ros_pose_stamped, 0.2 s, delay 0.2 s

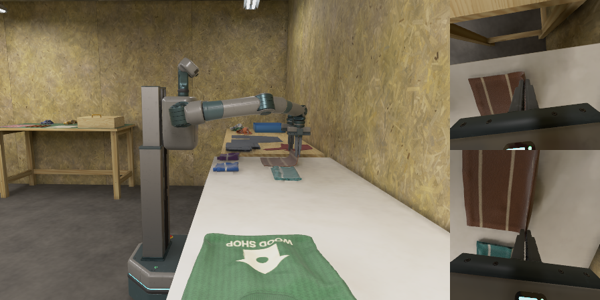R 731 33 871, -1 0 -100, 100 0 -1, 4. L 729 255 871, -1 0 -100, 100 0 -1, 4. Base. Camera 335 -1887 1206, -2 99 -16, 100 2 0
right_pose: {position: {x: 0.7313, y: 0.0330, z: 0.8709}, orientation: {x: -0.707, y: -0.708, z: 0.005, w: 0.003}}
right_gripper: {position: 0.0044}
left_pose: {position: {x: 0.7292, y: 0.2545, z: 0.8715}, orientation: {x: -0.708, y: -0.706, z: 0.005, w: 0.002}}
left_gripper: {position: 0.0041}
base: {forward: 0.0000, left: 0.0000, turn_left: 0.000}

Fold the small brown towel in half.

right_pose: {position: {x: 0.7397, y: 0.0320, z: 0.8641}, orientation: {x: -0.706, y: -0.708, z: 0.003, w: 0.000}}
right_gripper: {position: 0.0039}
left_pose: {position: {x: 0.7376, y: 0.2548, z: 0.8644}, orientation: {x: -0.707, y: -0.708, z: 0.001, w: 0.000}}
left_gripper: {position: 0.0000}
base: {forward: 0.0000, left: -0.0002, turn_left: 0.000}
